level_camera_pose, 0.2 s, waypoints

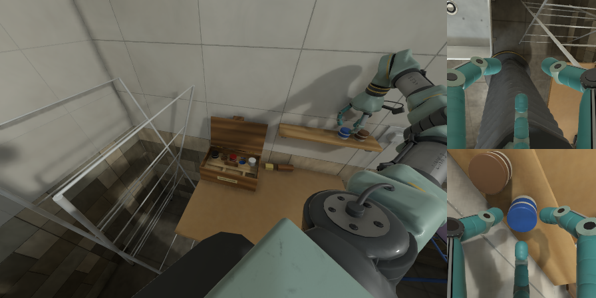R 543 357 541, 3 99 10, -97 6 -24, 50, tips 0 -33 146, 29 16 146, -28 16 147. L -426 204 -24, -16 97 20, -29 -24 93, 55, tips 0 35 147, 30 -18 147, -31 -18 147. Base. Head -38 42. Camera 719, 0 67 74, 100 0 0
R636589385503599510403506476050t500500500i500500500m500500500 L393551244484597520471476593055t500500500i500500500m500500500 B500500500 E500500

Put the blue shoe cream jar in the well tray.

R636592386503599510403506477050t500501500m501499500
